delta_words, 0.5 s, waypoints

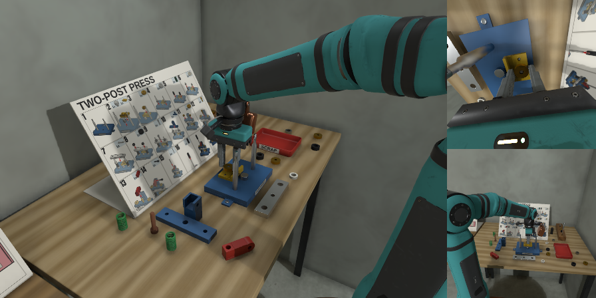R 20 479 730, 0 100 0, -88 0 47, 31. Camera 530, 1 51 86, 100 -1 0

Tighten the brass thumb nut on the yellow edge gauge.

R right 1 up 1 ccw 46 open 2
